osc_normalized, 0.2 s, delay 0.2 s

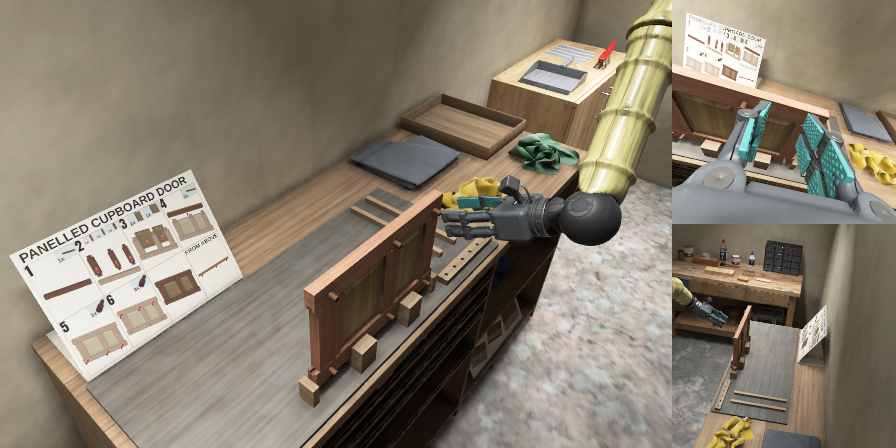R 753 -4 343, 85 -29 -44, -33 -95 0, 46. Base. Camera 680 794 918, 30 -73 -61, -93 -38 0

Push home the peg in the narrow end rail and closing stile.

[-0.005, 0.033, 0.023, 0.023, 0.054, 0.001, 0.11, 0.000, 0.000, 0.000]
